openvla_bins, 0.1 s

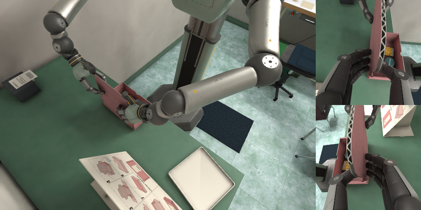R -257 -63 773, 53 77 35, -62 64 -45, 2, tips 0 -21 144, 23 0 146, 0 0 146, -23 -2 146. L -142 21 730, -62 -3 79, 62 -64 46, 4, tips 0 20 142, 23 -2 144, 0 -2 144, -23 -2 144. Base. Camera 1577, 7 -54 -84

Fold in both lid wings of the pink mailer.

128 128 128 128 128 128 0 128 128 128 128 128 128 128 128 128 128 128 128 128 128 128 128 128 128 0 128 127 128 128 128 128 128 130 129 128 128 128 128 128 128
